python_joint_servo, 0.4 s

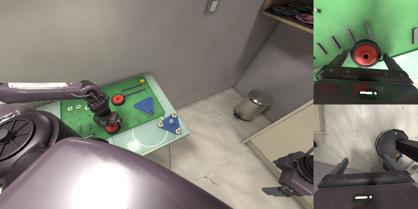R joints 127 68 -136 127 -73 4 69, 365 -290 972, 0 0 -100, -97 25 0, 110. L joints 90 99 -125 119 -58 -17 -47, 262 416 828, 0 0 -100, 47 -88 0, 110. Torso joints 771. Base. Head 30 54. Camera 117 37 1472, 51 29 -81, 50 -87 0
right.servo_j([2.217, 1.182, -2.369, 2.224, -1.278, 0.073, 1.208])
right.gripper.move(0.110)
left.servo_j([1.567, 1.731, -2.189, 2.084, -1.010, -0.291, -0.814])
left.gripper.move(0.110)
torso.move(0.771)
base.move(0.000, 0.000, 0.000)
head.move(0.525, 0.943)

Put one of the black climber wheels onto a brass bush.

left.servo_j([1.568, 1.729, -2.186, 2.082, -1.014, -0.287, -0.812])
left.gripper.move(0.070)
head.move(0.523, 0.942)
